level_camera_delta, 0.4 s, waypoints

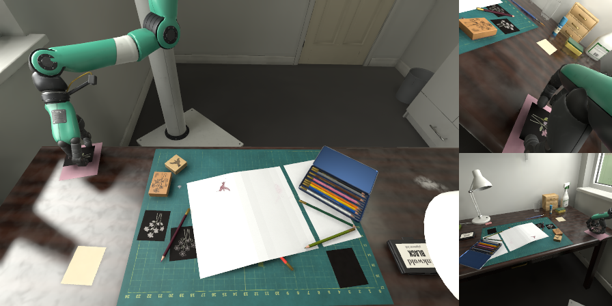R -437 560 460, 0 100 0, 24 0 -97, 34, tips 22 20 141, 23 95 142, 9 55 81. Camera 1341, 2 76 65, 100 -3 0

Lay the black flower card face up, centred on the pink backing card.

R499516501500500499485t500503500i500499501m500500500
